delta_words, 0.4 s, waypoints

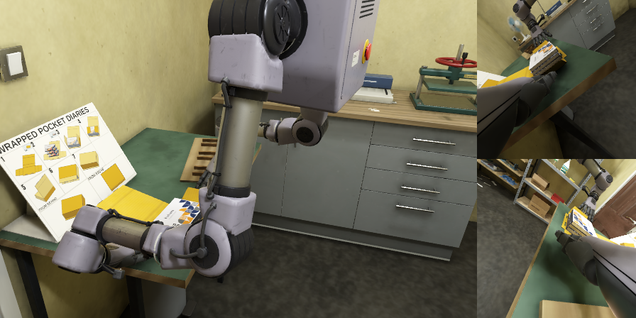R -40 683 1128, -3 100 -9, -40 -9 -91, 30, tips 56 104 75, 30 143 97, 5 153 102, -20 145 98, -44 122 85. L -259 684 693, 3 100 9, -28 10 -95, 29, tips 54 -105 74, 30 -143 97, 5 -154 102, -20 -144 98, -44 -123 85. Base. Camera 1518, 1 44 90, 100 -3 0

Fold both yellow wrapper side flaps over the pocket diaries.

R left 11 up 14 near 30 tipnear 6 tipleft 3 open 1t501500500i500499499m500499500r500500500l500500500 L right 10 up 15 away 29 tipaway 6 tipright 2 open 1t501501500i500500500m500501500r500500500l500500501 B500500500
